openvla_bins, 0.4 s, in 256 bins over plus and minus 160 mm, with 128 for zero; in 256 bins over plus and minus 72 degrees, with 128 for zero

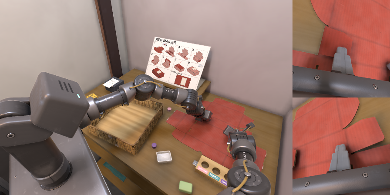R 496 196 895, 42 3 91, 77 53 -37, 0. L 367 126 979, 56 35 75, 74 18 -64, 0. Base. Camera 751, -5 -78 -62

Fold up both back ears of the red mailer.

128 128 128 128 128 128 0 128 133 131 128 128 128 3 128 128 128
